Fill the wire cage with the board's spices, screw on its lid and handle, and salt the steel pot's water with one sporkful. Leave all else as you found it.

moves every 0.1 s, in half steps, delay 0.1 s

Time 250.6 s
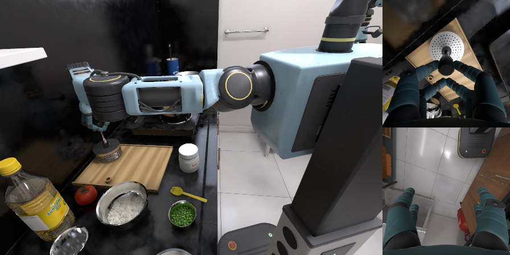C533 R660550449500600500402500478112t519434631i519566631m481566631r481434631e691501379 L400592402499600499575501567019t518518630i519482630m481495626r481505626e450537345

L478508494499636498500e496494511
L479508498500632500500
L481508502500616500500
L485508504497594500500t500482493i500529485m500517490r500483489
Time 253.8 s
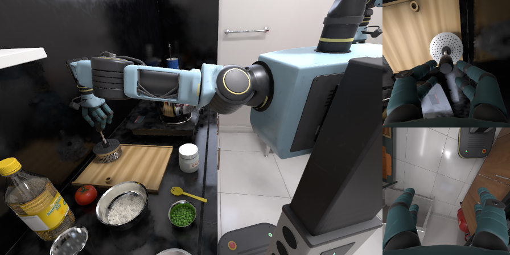C533 R660550449500600500402500478112t519434631i519566631m481566631r481434631e691501379 L398590410500600500402500520035t518526631i519475631m481475631r481525631e451529355

L482498493501368502500e501500514
L483498488500366500500e502506509
L486498485500366500500
L488498481500366500500
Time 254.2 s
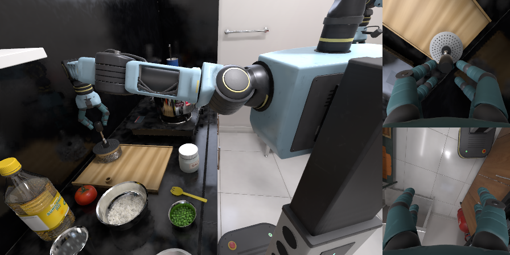C533 R660550449500600500402500478112t519434631i519566631m481566631r481434631e691501379 L394590409500600500420500440035t518526631i519475631m481475631r481525631e451529358

L493498478500368500500
L498498477500370500500
L502498479500386500500
L502498483500408500500
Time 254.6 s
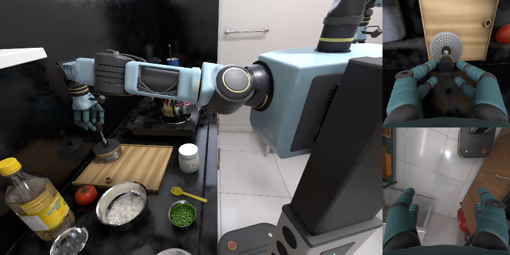C533 R660550449500600500402500478112t519434631i519566631m481566631r481434631e691501379 L392590406500600500492500400035t518526631i519475631m481475631r481525631e451529357

L503498490500444500500
L504500495500474500500
hold
hold
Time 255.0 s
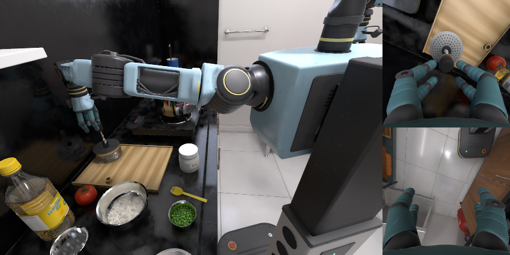C533 R660550449500600500402500478112t519434631i519566631m481566631r481434631e691501379 L392590404500600500534500406035t518526631i519475631m481475631r481525631e451529355

hold
L502498499
L500496500t500495500i500505500m500505500r500495500
Lt500489500m500510500r500490500
Li500505500
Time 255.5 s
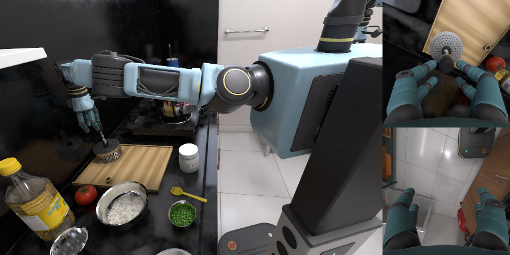C533 R660550449500600500402500478112t519434631i519566631m481566631r481434631e691501379 L392590404500600500534500406033t518525631i519476631m481475631r481525631e451529355

Lt500501500i500505500m500504500r500496500
Lt500499500i500502500m500499500
L502500499t500489496i500517494m500513495r500487495
Lt500478491i500529485m500527486r500472486
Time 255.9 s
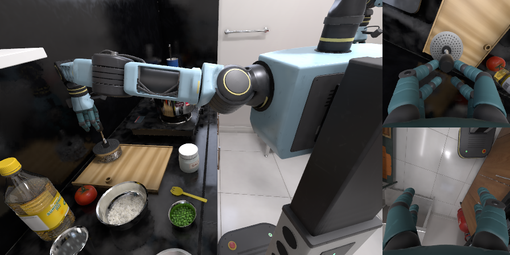C533 R660550449500600500402500478112t519434631i519566631m481566631r481434631e691501379 L392590404500600500534500406025t518521631i519480631m481483631r481517631e451528355

Lt500472486i500539476m500535478r500465477
L502498499500504500500t500475487i500537478m500524484r500476484
L501500502500528500500t500475489i500536480m500521487r500479487
L500504507500558500500t500476489i500535481m500520488r500480488
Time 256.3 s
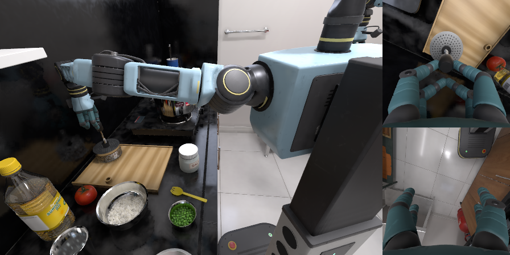C533 R660550449500600500402500478112t519434631i519566631m481566631r481434631e691501379 L392590404500600500534500406020t518517630i519482631m481495626r481505626e451529355

L502504513500592500500t500477490i500534481
L503504518500616500500i500534482m500519489r500481488
L507504520498628501500t500478490i500533482e501508514
L510504517498634501500t500478491i500532483m500518490r500482489e500506507
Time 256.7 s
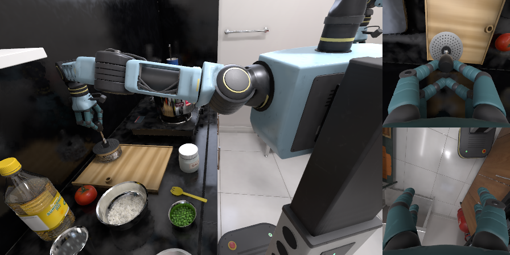C533 R660550449500600500402500478112t519434631i519566631m481566631r481434631e691501379 L392590407500600500484500401020t518517630i519481631m481494626r481505626e451528359

L515504514500634500500t500479491e499506498
L518504511500634500500i500531484r500483490
L522504506500634500500m500517490
L521504502500636500500
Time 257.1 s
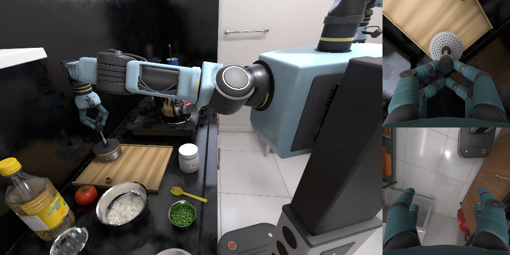C533 R660550449500600500402500478112t519434631i519566631m481566631r481434631e691501379 L394590410500600500416500446020t518518630i519482631m481494627r481505627e451529359

L523504498500636500500
L522504493500634500500t501480492i500530485m500516491
L522504489502634499500
L518504484502634499500r500484491
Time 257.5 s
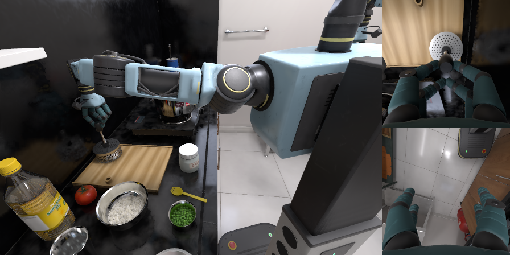C533 R660550449500600500402500478112t519434631i519566631m481566631r481434631e691501379 L398590411500600499404500529020t518518630i519481631m481494627r481505627e451529355

L514504479502634499500
L510504477500634500500
L508504477500636500500
L502506476500636500500i500529486m500515491
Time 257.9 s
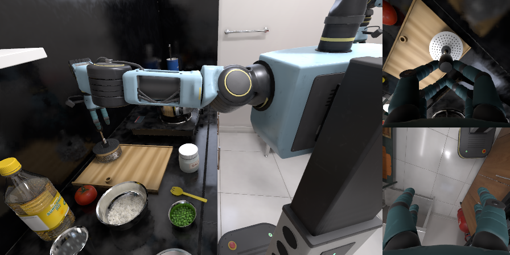C533 R660550449500600500402500478112t519434631i519566631m481566631r481434631e691501379 L401590408500600500458500591020t519518630i519481631m481494627r481505627e450532349

L496506475499634498500r500485491
L493506478499634498500
L489504478499634498500
L486506481500634500500
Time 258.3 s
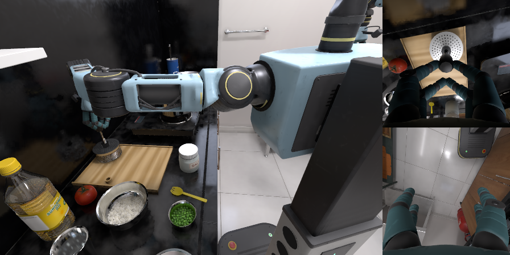C533 R660550449500600500402500478112t519434631i519566631m481566631r481434631e691501379 L401590404500600500541500591020t519518630i519481631m481494627r481505627e450536346

L481506484500634500500
L480504490500636500500e498496507
L478504494499636498500e499488516
L479504498499632498500e500484523
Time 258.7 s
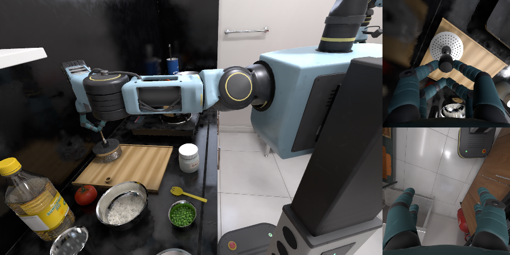C533 R660550449500600500402500478112t519434631i519566631m481566631r481434631e691501379 L398590401499600500596500529020t519518630i519481631m481494627r481505627e450536345

L481504502499616498500e501486522
L486504505500592500500e502488519
L492504503500558500500
hold
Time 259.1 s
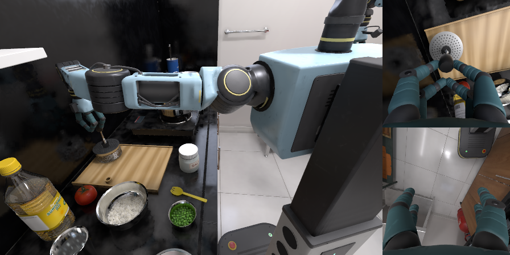C533 R660550449500600500402500478112t519434631i519566631m481566631r481434631e691501379 L395590401500600500590500457020t519518630i519481631m481494627r481505627e450534349

hold
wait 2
L500500500500500500500
hold
hold
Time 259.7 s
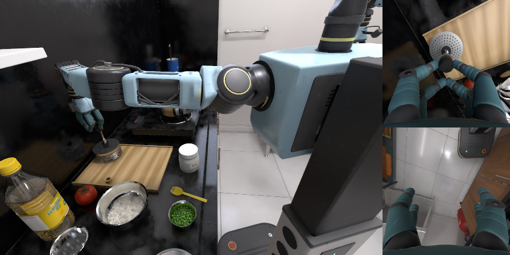C533 R660550449500600500402500478112t519434631i519566631m481566631r481434631e691501379 L394590402500600501585500447020t519518630i519481631m481494627r481505627e450533350

L502500499
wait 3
Lm500514491r500486491
Lt499480492
Lt500490497i500515494m500506496r500494496
Lt501500500i500499500m500497500r500502500
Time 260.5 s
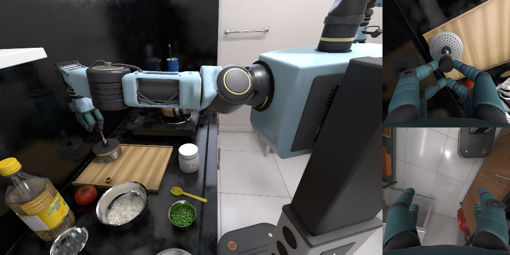C533 R660550449500600500402500478112t519434631i519566631m481566631r481434631e691501379 L394590402500600501585500447020t519518630i519481631m481494626r481505626e450533350

Lt501502500i500498500m500495501r500505501
Lt500504500i500496500m500493501r500507501
Lt499507500i500493500m500487502r500514502
L500498497t499508500m500486503r500514503
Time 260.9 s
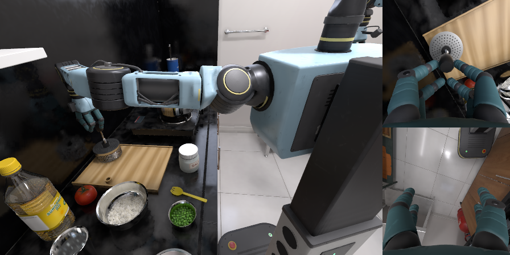C533 R660550449500600500402500478112t519434631i519566631m481566631r481434631e691501379 L394590402500600500585500447027t519521631i519478631m481489627r481511627e450533350

Lt500503500i500497500m500488503r500512503
Lm500492502r500508502
L505498496498484501500i500501500
L509496496498458501500m500497501r500503501
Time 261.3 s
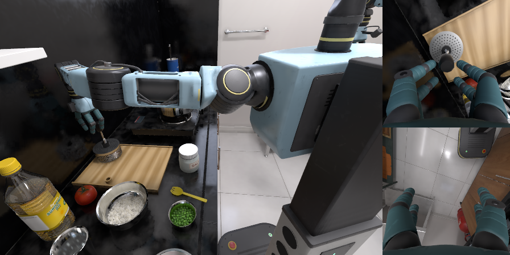C533 R660550449500600500402500478112t519434631i519566631m481566631r481434631e691501379 L394590402500600500585500447036t519526631i519474631m481476630r481524630e450533350

L515496494500424500500
L521498494500394500500m500500501
L523498498500376500500
L523498500500370500500
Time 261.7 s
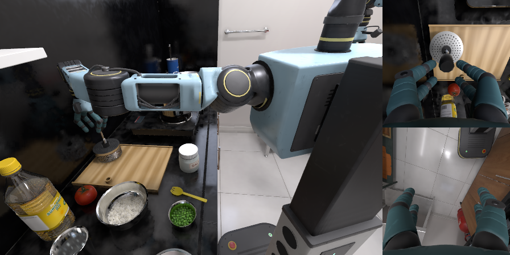C533 R660550449500600500402500478112t519434631i519566631m481566631r481434631e691501379 L396590401500600500600500496035t519526631i519474631m481474631r481526631e450535347

L522498506500368500500
L520498510500366500500
L517498512500366500500
L514498515500366500500
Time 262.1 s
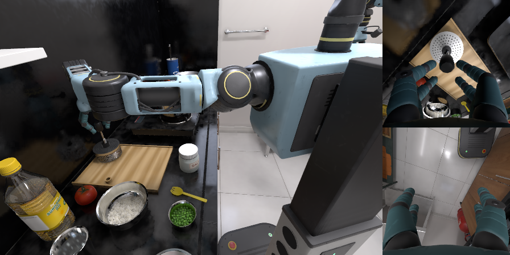C533 R660550449500600500402500478112t519434631i519566631m481566631r481434631e691501379 L400590403500600500570500572035t519526631i519474631m481475631r481526631e450537345

L510498517500366500500
L504498519500366500500e500486517
L502498519500366500500
L497500520500366500500
